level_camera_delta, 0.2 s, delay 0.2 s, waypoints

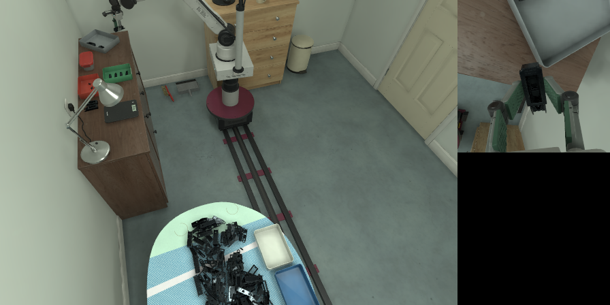R -888 1199 2103, -28 95 15, -70 -30 64, 30. Base. Camera 2151, 0 81 59, 100 0 0

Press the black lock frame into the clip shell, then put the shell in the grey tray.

R393531508509480502470 B500500500
